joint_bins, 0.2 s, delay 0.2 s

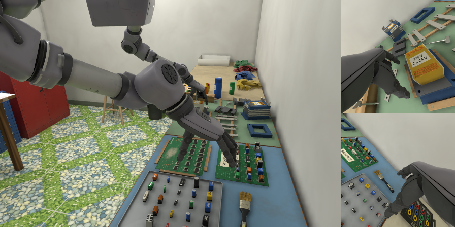R joints -66 53 136 -17 -39 66, 219 -351 1000, 0 0 -100, 100 0 0, 96, tips 15 -12 123, 26 105 124, 5 106 125, -16 106 122, -40 102 103. L joints -30 38 94 44 -26 -10, 305 472 833, 2 0 -100, -99 14 -2, 56, tips 15 2 125, 25 -95 127, 5 -43 74, -11 -40 66, -27 -38 60. Torso joints 618. Base. Camera 141 -812 1316, -1 92 -40, 100 0 -2

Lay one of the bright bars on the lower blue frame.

128 128 128 128 128 128 255 128 128 128 128 128 128 128 128 128 128 128 128 128 128 128 128 128 128 128 128 128 188 128 128 128 128 128 128 128 128 128 128 128 128 128 128 128 128 128 128 128
